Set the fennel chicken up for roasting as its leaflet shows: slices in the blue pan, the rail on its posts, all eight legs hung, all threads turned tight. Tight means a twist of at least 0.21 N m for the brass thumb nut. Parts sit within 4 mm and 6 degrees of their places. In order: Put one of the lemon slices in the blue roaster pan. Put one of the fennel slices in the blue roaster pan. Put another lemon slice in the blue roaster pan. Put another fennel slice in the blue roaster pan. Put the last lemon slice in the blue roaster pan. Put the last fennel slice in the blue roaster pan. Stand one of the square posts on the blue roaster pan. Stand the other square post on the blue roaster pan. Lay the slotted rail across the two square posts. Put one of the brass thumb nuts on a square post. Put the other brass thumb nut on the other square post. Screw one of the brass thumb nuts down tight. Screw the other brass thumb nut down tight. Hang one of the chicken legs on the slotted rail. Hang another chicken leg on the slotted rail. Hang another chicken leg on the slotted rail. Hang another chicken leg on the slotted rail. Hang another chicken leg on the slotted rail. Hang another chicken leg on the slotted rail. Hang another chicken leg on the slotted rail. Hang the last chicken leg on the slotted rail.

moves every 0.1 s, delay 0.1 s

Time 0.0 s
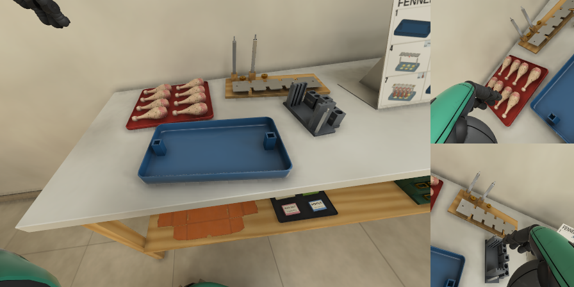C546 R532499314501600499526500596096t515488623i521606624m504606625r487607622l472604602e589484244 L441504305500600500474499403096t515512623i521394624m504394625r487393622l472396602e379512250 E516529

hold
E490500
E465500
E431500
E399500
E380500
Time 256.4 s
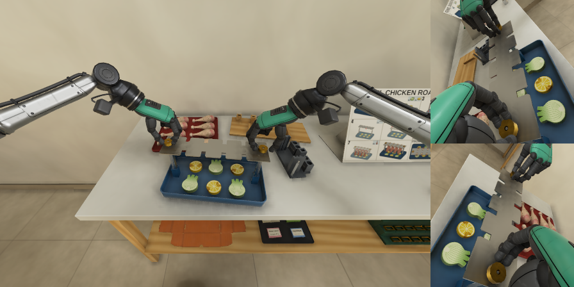C541 R539579336500600500404500527034t515522624i524571625m506571625r490540566l478540559e615548269 L464580342501600500401501484018t517470624i523436625m506439625r490458556l478458551e393542273 E500534

hold
hold
Lt496475491
L500499499500500500500
hold
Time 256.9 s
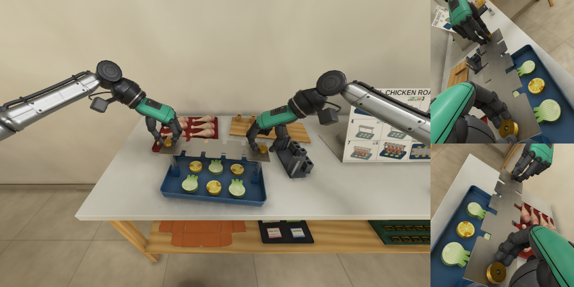C541 R539579336500600500404500527034t515522624i524571625m506571625r490540566l478540559e615548269 L464580342501600500400501497018t517470624i524435625m505439625r490457556l478458551e395543275 E500534

hold
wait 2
L500499499500504501500
L500499499500507501500t496475490m500509496
L500499499500509501500
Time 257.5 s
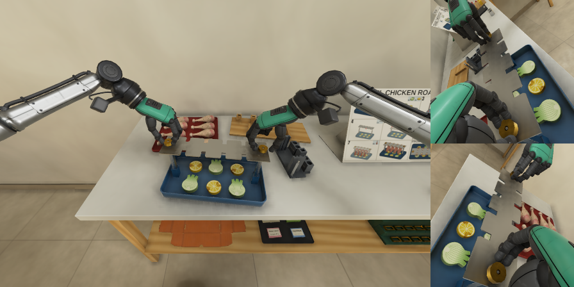C541 R539579336500600500404500527034t515522624i524571625m506571625r490540566l478540559e615548269 L464580343501600500400501499018t517470624i524435625m506439625r490457556l478458551e396543276 E500534

L500499499500508500500
L500499499500506500500
Lt495475490
hold
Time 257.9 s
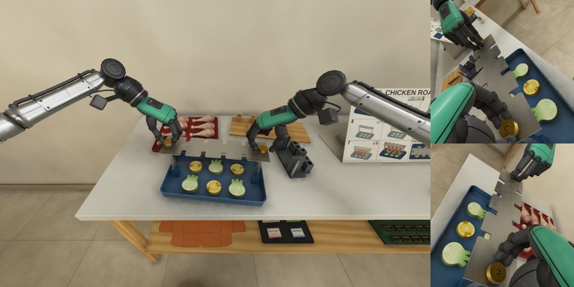C541 R539579336500600500404500527034t515522624i524571625m506571625r490540566l478540559e615548269 L464580343500600500400500509018t517470624i524435625m505439624r490457556l478458551e398543278 E500534

hold
hold
L500499499500499500500t497487496i499509498m500504498
L500499499500498500500t501500500i500501500m500501500
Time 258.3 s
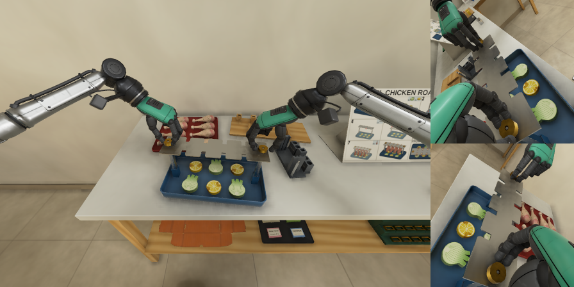C541 R539579336500600500404500527034t515522624i524571625m506571625r490540566l478540559e615548269 L464580343500600500400500510018t516470624i524435625m505439625r490457556l478458551e398543278 E500534

Lt500501500i500499500m500499500
Lt500501500i500498500m500498500
L500500499500499501500t499501500i500498500m500497500
Lt499502500i500497500m500497500
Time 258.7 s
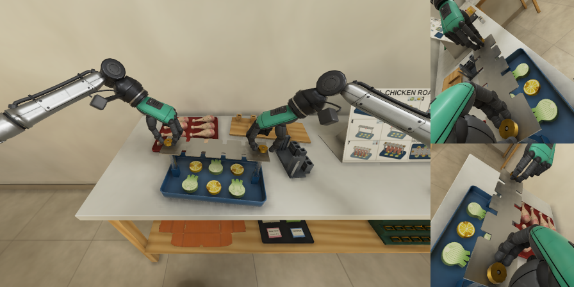C541 R539579336500600500404500527034t515522624i524571625m506571625r490540566l478540559e615548269 L464580343500600500400500508022t517473624i524433626m505437625r490457556l478458551e398544278 E500534

Lt499506500i500496500m500492500r500501504l501502502
Lt499505500m501492500l501503503
Lt499503500r500502507l500501504
Lm501498500l500501503
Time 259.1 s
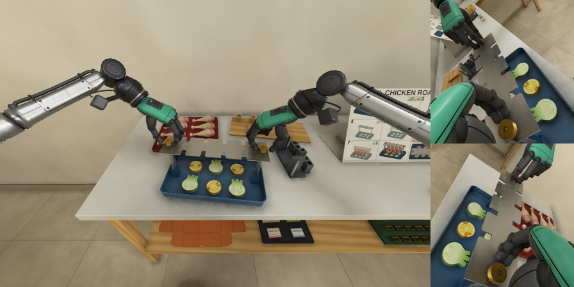C541 R539579336500600500404500527034t515522624i524571625m506571625r490540566l478540559e615548269 L464580343500600500400500507032t516477624i524429626m505430625r490458559l479460553e398543278 E500534

Lr500500504
Lr500500502l500500502
Rt500503500i500498500m500498500 Lr500500502l501500502
R500499499t500505500i500496500m500496500
R500499498t500505500i500496500 Lr500500502l501500502
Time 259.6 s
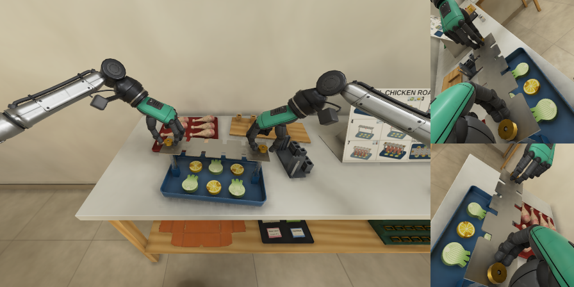C541 R539579336500600500404500527033t515523624i524570625m506571625r490540566l478540559e615548269 L464580343500600500400500507034t515478624i524429626m506428625r490459564l478461557e398543278 E500534

Rt500505500i500496500m500496500
Rt500505500i500496500m500496500 Ll500500502
Rt501500500i500496500m500496500
R500500500i500495500m500496500
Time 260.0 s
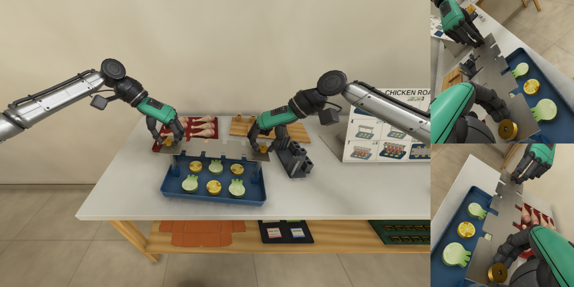C541 R539579335500600500404500527024t514527625i524566625m506566625r490540566l478540559e615548269 L464580343500600500400500507034t515478624i524429626m506428625r490459566l479461559e398543278 E500534

Rt501507498i499498499m500498499
R501500500500503500500t502520495i499494498m500494498r500500497l501500498
R501500499500516500500t503529490i498489496m499490495
R500500499500528500500t503529489i498487496m499488495r500500497l501500497
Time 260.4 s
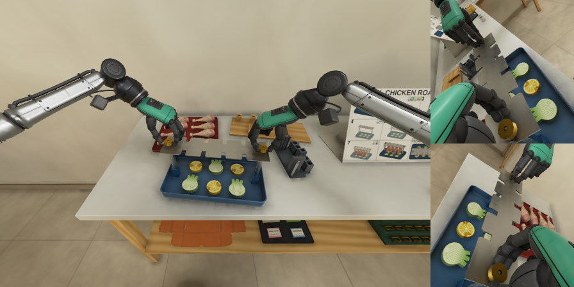C541 R539579335500600500405500530020t514529624i524564625m506564625r490540565l479540558e615548269 L464580343500600500400500507034t515478624i524429626m506428625r490459566l479461560e398543278 E500534

R499500499500529500500i498486495m499487494r500500497 L500499499
R499499500501524500500i498485495l500500498
R499499500501521500500r500500497l500500498
R500499500500520500500t505527490r500500497l500500498
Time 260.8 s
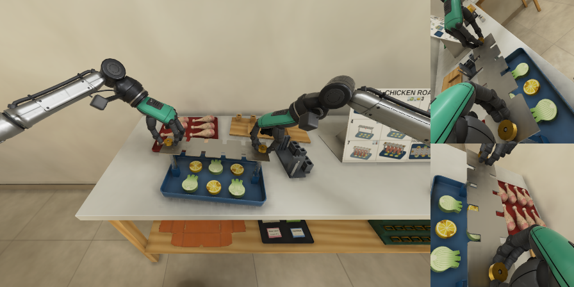C541 R539579335500600501423499564018t513531624i524564625m506564625r491540561l479540555e618546265 L464580343500600500400500507034t515478624i524429626m506428625r490459566l479461560e398543278 E500534

R500499500500520500500
R500499500500520500500r500501497l500501498
R500499499500520500500
R500499499500519500500
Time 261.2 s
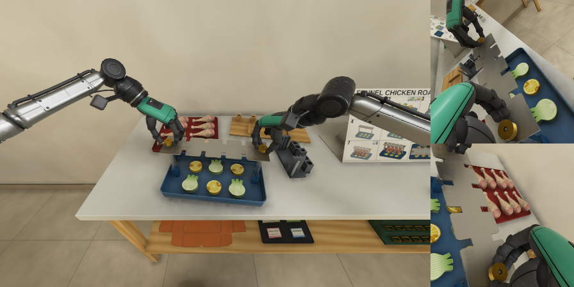C541 R539579335500600501444499583018t513531624i524564625m506564625r491541558l479540553e619546264 L464580343500600500400500507034t515478624i524429626m506428625r490459566l479461560e398543278 E500534

R500499500500519500500r499501499l500501499e497497505
R499499500500520499500
R499499500500520499500
R499499499500518500500r500501499
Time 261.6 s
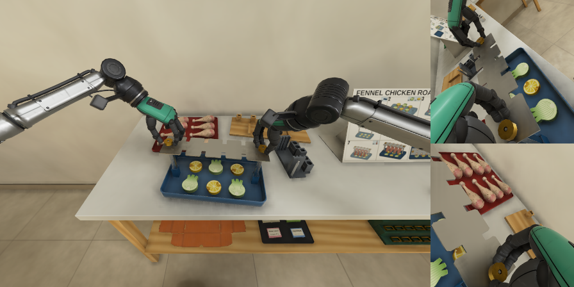C541 R539579335500600500469500595018t514531624i524564625m505564625r490541557l478542552e618545266 L464580343500600500400500507034t515478624i524429626m506428625r490459566l479461560e398543278 E500534

R500499500500511500500
R500499500500505500500
hold
hold
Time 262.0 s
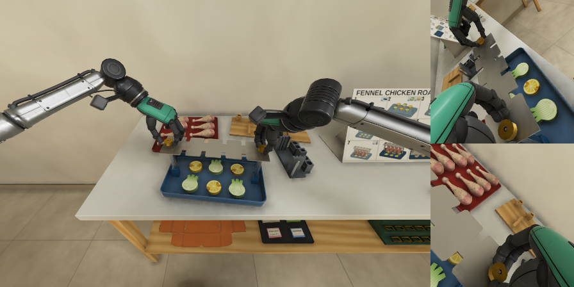C541 R539579335500600500482500598018t514531624i524564625m505564625r490542556l478542551e616546268 L464580343500600500400500507034t515478624i524429626m506428625r490459566l479461560e398543278 E500534

hold
R500499500500498500500t503514496i498492498m500494498
R500499500500497500500t500501500i500499500m500499500
Rt500499500i500501500m500501500
R500500500500496500500t500499500i500501500m500502500
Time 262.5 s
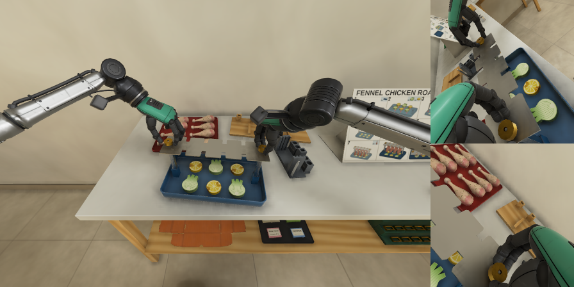C541 R539579335500600500480500598021t514529625i524565626m506564625r490542556l478542551e616546268 L464580343500600500400500507034t515478624i524429626m506428625r490459566l479461560e398543278 E500534

R500500500500480500500t500499500i500502500m500502500
R500500499500461500500t500498500i500503500m500503500
R501500499500451500500t500493500i500506500m500506500r500500503l500499502
R501500500500448500500t501494500i500504500r500499504l501497503
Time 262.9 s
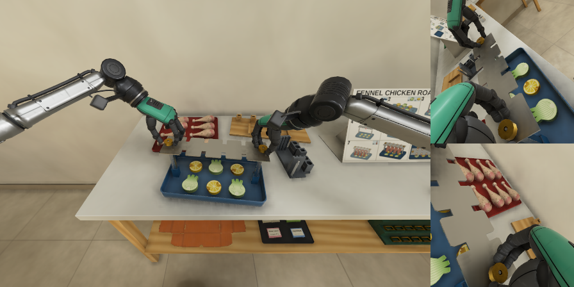C541 R539579335500600500455500589024t514527625i524567626m505567625r490542556l478542551e618546265 L464580343500600500400500507034t515478624i524429626m506428625r490459566l479461560e398543278 E500534

R500500500500448501500t501497500m501503500r500497505l500498505
R499500500500451501500r500499505e489504515
R499500500500468501500i499500500r500500504l500500502
R499499500500487501500r500501503l501500502
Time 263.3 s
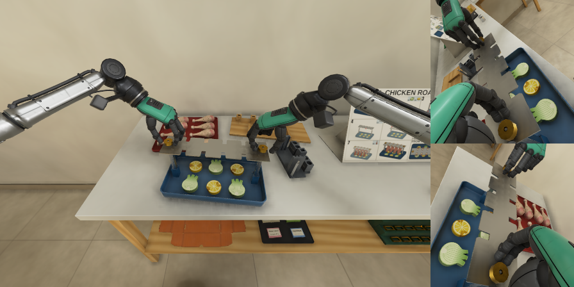C541 R539579335500600501405500531034t515522625i524571626m506572625r490540562l478539556e617547267 L464580343500600500400500507034t515478624i524429626m506428625r490459566l479461560e398543278 E500534

Rr500500502
Rr500500502l501500502
Rl500500502
hold
